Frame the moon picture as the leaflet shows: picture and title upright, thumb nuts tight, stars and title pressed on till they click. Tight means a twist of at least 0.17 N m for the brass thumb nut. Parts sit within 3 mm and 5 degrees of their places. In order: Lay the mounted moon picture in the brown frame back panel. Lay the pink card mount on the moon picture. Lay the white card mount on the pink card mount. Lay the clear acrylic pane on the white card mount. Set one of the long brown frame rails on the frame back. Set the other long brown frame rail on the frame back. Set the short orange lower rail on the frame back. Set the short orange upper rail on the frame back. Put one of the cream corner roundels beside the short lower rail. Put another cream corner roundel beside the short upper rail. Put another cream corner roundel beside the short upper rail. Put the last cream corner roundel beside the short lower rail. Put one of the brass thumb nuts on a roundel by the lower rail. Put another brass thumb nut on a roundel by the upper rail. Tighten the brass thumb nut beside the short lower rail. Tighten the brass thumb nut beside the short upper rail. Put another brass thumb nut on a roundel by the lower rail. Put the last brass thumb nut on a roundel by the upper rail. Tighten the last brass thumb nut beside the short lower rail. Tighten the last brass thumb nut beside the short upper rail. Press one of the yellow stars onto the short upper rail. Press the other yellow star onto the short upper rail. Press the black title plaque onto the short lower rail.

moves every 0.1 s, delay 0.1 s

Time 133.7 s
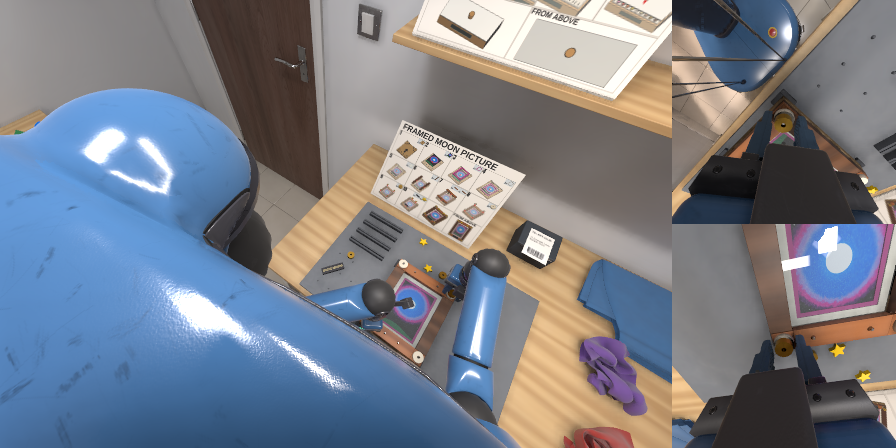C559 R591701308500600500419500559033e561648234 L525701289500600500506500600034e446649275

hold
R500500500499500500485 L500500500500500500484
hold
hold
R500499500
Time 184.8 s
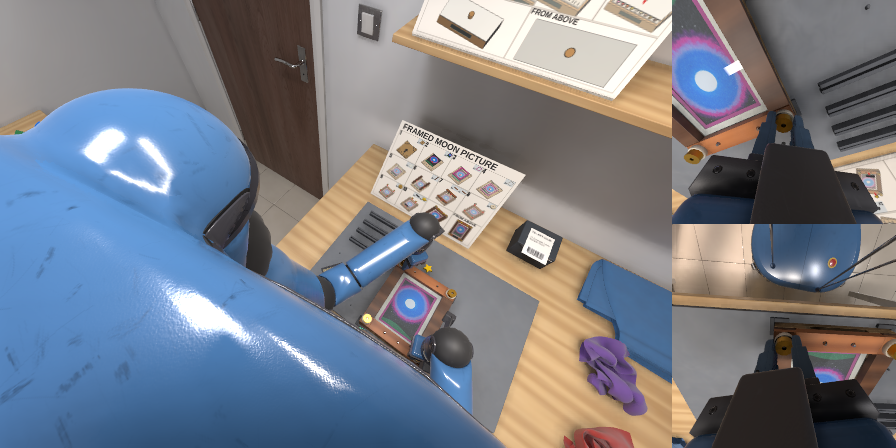C559 R558701264500600500408500539024e546650186 L557701333500600500471500596024e489650291

R499500500501532500500 L500500500500533500500
R499500500501545500500 L500500500501545500500
R499500500500552501500 L500500500501551500500
R499500500500554501500 L500500500500553500500
R499500500500554500500 L500500500500554500500
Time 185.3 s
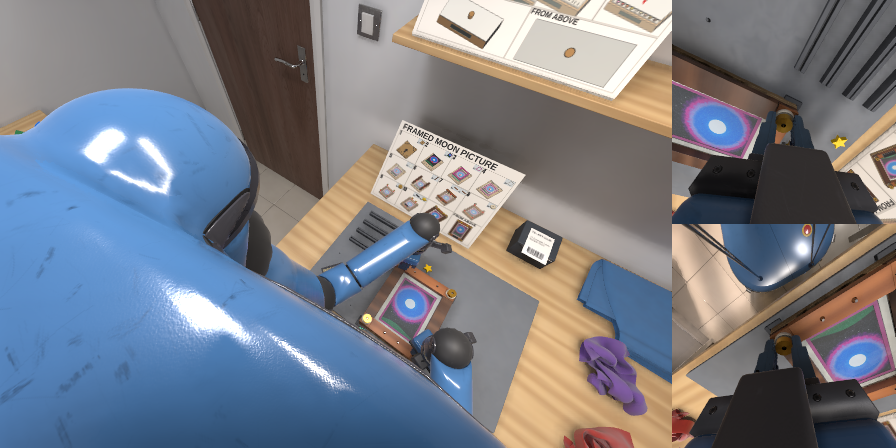C559 R558701264500600500459500591024e546650186 L557701333500600500544500590024e489650291

R499500500500554500500 L500500500500554500500
R499500500500555501500 L500500500500554500500
R499500500500555501500 L500500499500554500500
R499500500500554500500 L500500499500554500500
R499500501500554500500 L500500499500554500500
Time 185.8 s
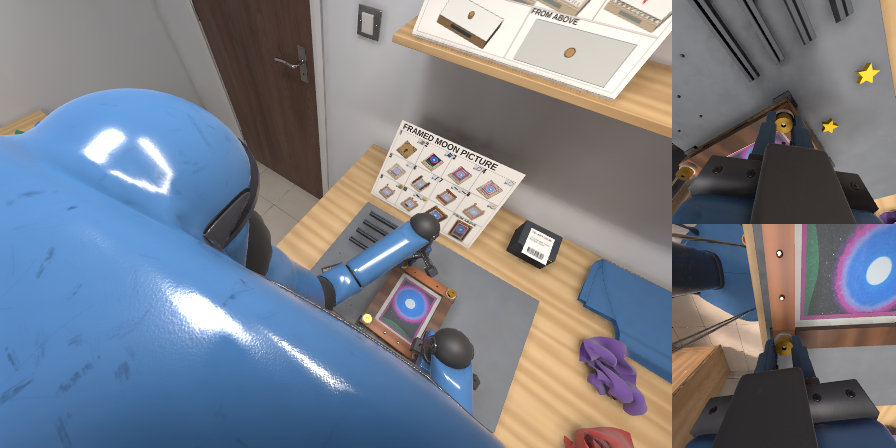C559 R558701264500600500557500582024e546650185 L557701333500600500600500509024e489650291

R499500501501555500500 L500500500500554500500
R500500500501554500500 L500500500500554500500
R500500499500554500500 L500500500500554500500
R500500499500554501500 L500500500500553500500
R500500499500554501500 L500500500500554500500
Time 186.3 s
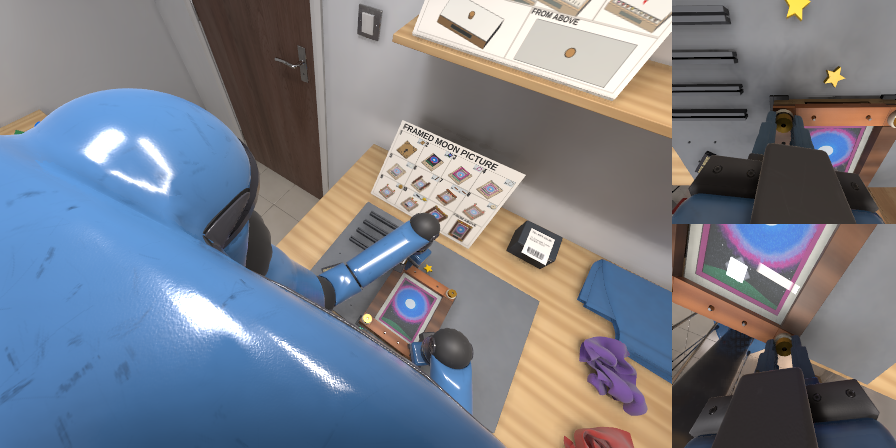C559 R558701264500600500600500494023e547650185 L557701333500600500559500419024e489650291

R500500499500554500500 L500500500500554500500
R499500500500554500500 L500500500500554500500
R499500500500554501500 L500500500500553500500
R499500500500554501500 L500500500500554500500
R499500500500553501500 L500500500500554500500
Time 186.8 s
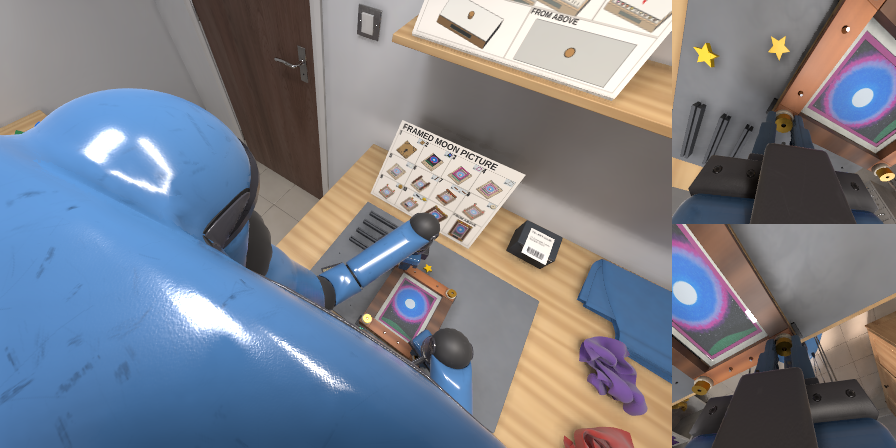C559 R558701264500600500546500411023e546650185 L557701333500600500462500407024e489650291

R499500500500553500500 L500500500500554500500
R499500500500554500500 L500500500500554500500
R499500500500554501500 L500500500500554500500
R499500500500554501500 L500500500500554500500
R499500501500554500500 L500500500500553500500
